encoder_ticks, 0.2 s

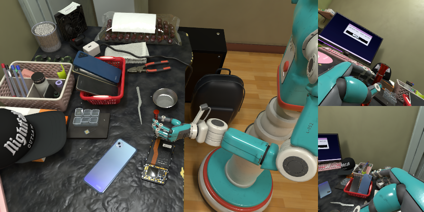R joints 84 44 -37 91 -89 71 -128, 422 -95 344, -5 79 -61, 99 10 5, 63, tips 10 -8 81, 14 69 82, 3 70 83, -8 70 80, -19 69 68. L joints -2 33 -16 100 92 42 15, 391 237 96, 95 -31 3, -29 -92 -26, 6, tips 12 -25 81, 13 -42 84, 2 -40 83, -9 -39 81, -14 -26 40. Torso joints 299. Camera 300 585 632, 15 -59 -80, -96 -27 2
3001,2552,1623,3079,1037,2860,590,63,10,-8,81,14,69,82,3,70,83,-8,70,80,-19,69,68,2024,2418,1864,3184,3096,2525,2213,6,12,-25,81,13,-42,84,2,-40,83,-9,-39,81,-14,-26,40,299

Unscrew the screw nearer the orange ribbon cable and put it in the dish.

3001,2552,1623,3079,1037,2860,590,63,10,-8,81,14,69,82,3,70,83,-8,70,80,-19,69,68,2027,2415,1859,3174,3087,2527,2224,0,11,-39,75,13,-32,81,3,-35,81,-8,-38,80,-14,-26,40,299
